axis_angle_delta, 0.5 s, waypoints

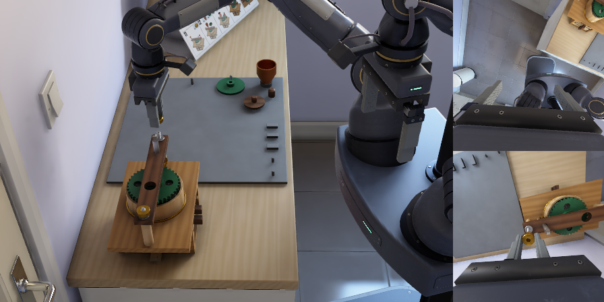R 555 -254 232, -1 -1 -100, 42 91 -1, 24. L 268 220 493, 0 0 -100, 0 -100 0, 110. Base. Camera 653 864 1070, -17 -74 -65, -97 25 -4

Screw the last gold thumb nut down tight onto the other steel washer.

right position: 0.1 0.0 -1.2; rotation: 0.24 -0.48 -0.84 0.3; gripper: 0.0
left position: 0.0 0.0 0.0
base: 0.1 0.0 0.0
